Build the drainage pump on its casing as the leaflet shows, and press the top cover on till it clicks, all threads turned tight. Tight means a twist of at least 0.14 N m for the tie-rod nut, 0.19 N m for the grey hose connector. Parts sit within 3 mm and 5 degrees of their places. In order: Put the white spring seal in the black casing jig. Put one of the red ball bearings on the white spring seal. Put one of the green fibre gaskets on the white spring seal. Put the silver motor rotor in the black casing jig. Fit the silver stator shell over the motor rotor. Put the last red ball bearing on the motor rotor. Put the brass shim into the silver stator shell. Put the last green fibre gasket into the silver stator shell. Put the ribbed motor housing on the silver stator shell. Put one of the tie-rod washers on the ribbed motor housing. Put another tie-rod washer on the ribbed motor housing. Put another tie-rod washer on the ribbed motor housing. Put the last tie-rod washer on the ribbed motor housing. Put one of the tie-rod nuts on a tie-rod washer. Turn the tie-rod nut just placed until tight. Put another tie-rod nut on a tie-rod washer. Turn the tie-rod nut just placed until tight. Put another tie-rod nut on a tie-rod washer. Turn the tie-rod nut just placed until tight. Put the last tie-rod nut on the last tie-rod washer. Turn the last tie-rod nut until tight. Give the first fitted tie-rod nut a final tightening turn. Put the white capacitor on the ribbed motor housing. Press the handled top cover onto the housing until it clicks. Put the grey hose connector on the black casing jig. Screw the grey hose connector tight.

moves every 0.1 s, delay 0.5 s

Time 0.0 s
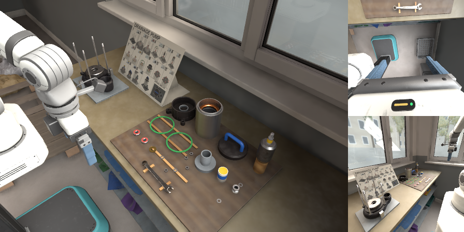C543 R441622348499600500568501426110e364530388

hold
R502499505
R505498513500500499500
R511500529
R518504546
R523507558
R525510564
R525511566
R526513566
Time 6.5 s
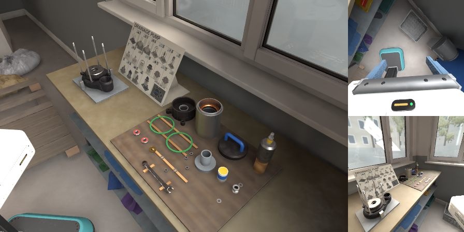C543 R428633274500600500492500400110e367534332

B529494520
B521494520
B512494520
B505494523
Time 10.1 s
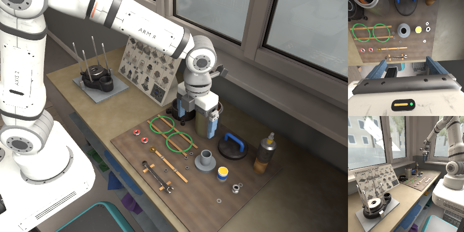C543 R516633378500600500567500426110e432534373

R532531488500500500460
R540543485500500500460
R543549483500500500460
R543553483500500499460
R542555484500500499462
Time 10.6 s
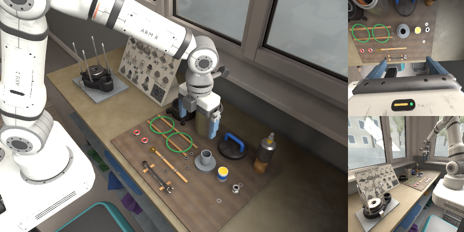C543 R518633377500600500567500426108e433535373

R538556485
R534556487
R525553491
R515546495
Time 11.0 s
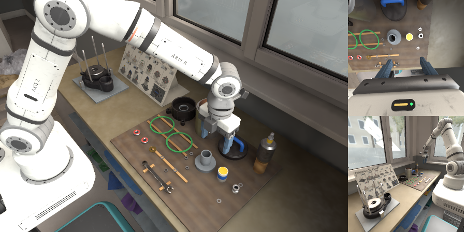C543 R533650371499600500567500426072e453545371

R506533498
R502520499
R500509500
hold
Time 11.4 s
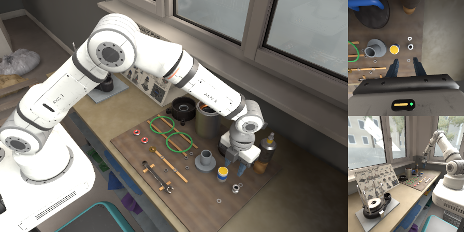C543 R550674365499600500567501426036e472564368

hold
hold
R500505500
R501510501
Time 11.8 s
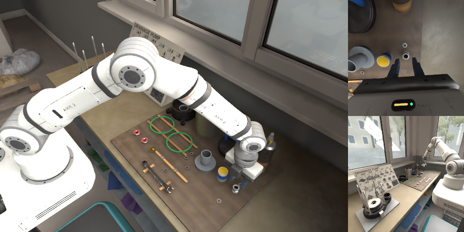C543 R554689363500600500567500426034e480574367

R501513501
R500513501
R499511500
R500507500
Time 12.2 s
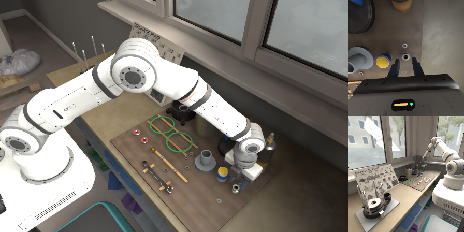C543 R554690363500600500567500426034e480574367

hold
hold
R500500500500500500485
hold
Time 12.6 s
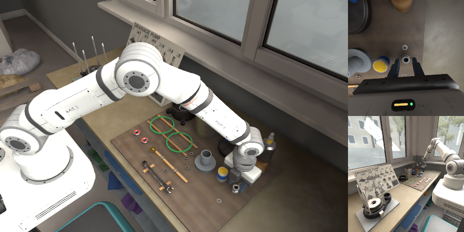C543 R554695364500600500567500426034e482577367

hold
hold
hold
hold
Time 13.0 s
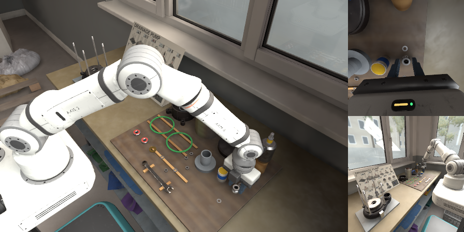C543 R554697364500600500567500426034e483578367

R500499499500500500495
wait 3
R500498500
R500491500e500491500
R499483500e500483500
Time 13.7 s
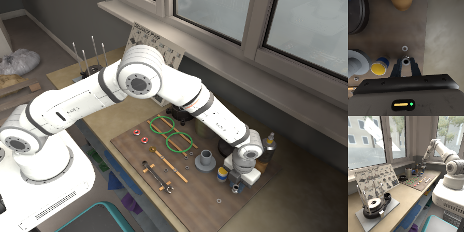C543 R554697363500600500567500426023e483578367

R500480500e500479500
R500484500e501483500
R500490500
hold
hold
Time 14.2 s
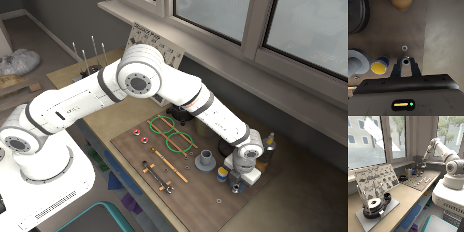C543 R554694363500600500567500426023e482574367

hold
hold
R499492501
R497485504
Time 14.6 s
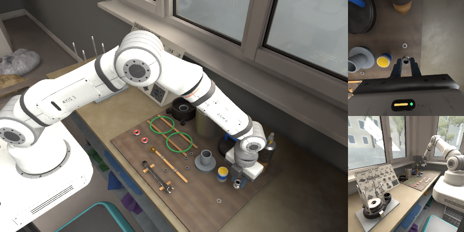C543 R554688363500600500567500426023e483569367

R487478514
R475476525
R464476537
R458479544
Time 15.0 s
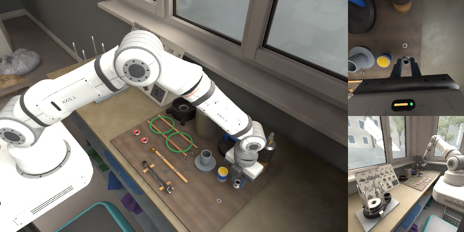C543 R554688363500600500567500426023e482570367

R455482547
R454485548501500501500
R454487548
R454489549
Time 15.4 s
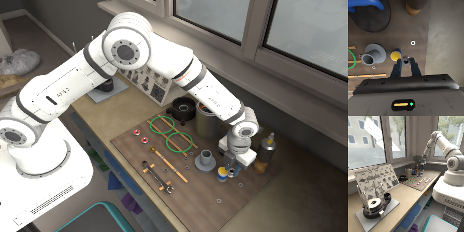C543 R544678374501600500567499426023e474557373

R453490549
R453490549
R453490549
R454491549
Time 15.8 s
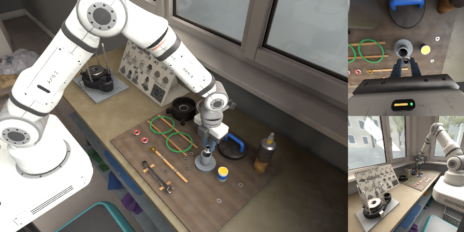C543 R527672392500600500567500426023e464547380

R454493549
R453493549
R453493549
R453493550
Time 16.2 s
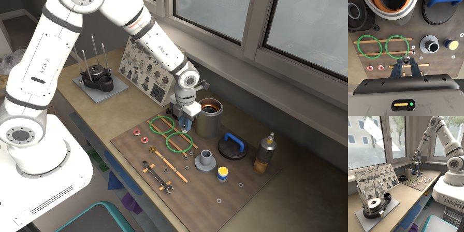C543 R507667413500600500567499426023e452539390

R453494550
R453495550501500501500
R453495550
R453495550
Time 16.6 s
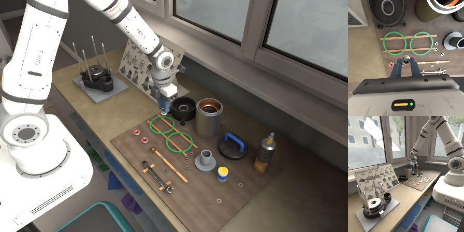C543 R488664433501600500567499426023e439534399

R453496550
R453496550
R453496550
R453497551
